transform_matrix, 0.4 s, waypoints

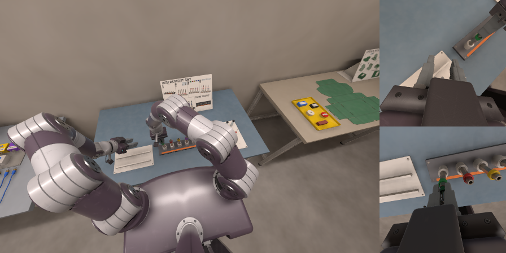R 415 81 138, 0 0 -100, 0 -100 0, 11. L 421 249 179, 43 -52 -74, -76 -65 1, 34. Base. Camera 9 -14 890, 53 -12 -84, -23 -97 0
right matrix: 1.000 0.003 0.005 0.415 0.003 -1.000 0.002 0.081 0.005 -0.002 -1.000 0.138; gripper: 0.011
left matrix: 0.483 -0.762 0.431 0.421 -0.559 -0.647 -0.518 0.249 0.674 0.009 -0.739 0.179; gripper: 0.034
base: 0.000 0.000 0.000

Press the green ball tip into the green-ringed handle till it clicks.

right matrix: 1.000 0.002 0.003 0.415 0.002 -1.000 0.003 0.080 0.003 -0.003 -1.000 0.129; gripper: 0.000
left matrix: 0.484 -0.762 0.430 0.421 -0.560 -0.647 -0.518 0.249 0.673 0.009 -0.739 0.179
